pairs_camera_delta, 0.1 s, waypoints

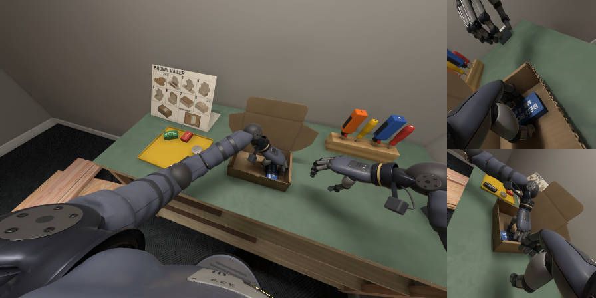R 337 108 506, -12 55 82, -64 -68 36, 49, tips 15 14 124, 21 79 125, 4 79 126, -12 79 121, -27 82 109. L 217 99 668, 6 67 74, -95 -18 24, 50, tips 16 -13 125, 21 -79 126, 4 -79 125, -13 -79 122, -27 -79 110. Base. Head 19 49. Camera 1475, 0 -66 -75

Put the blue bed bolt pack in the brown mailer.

R: position x=+0 y=+1 z=+0 grip=-1 thumb thumb_x=+0 thumb_y=+0 thumb_z=+0 middle middle_x=+0 middle_y=+0 middle_z=+0 ring ring_x=+0 ring_y=+0 ring_z=+0 little little_x=+0 little_y=+0 little_z=+0 | L: position x=+0 y=-1 z=-1 rotation rx=-0.5 ry=-0.2 rz=+0.0 grip=+2 thumb thumb_x=-1 thumb_y=+0 thumb_z=+0 index index_x=+0 index_y=+1 index_z=+0 middle middle_x=+0 middle_y=-3 middle_z=+0 ring ring_x=+0 ring_y=+0 ring_z=+0 little little_x=+0 little_y=-3 little_z=+0 | base forward=+0 left=+0 turn_left=+0.0 | head pan=-0.1 tilt=+0.0
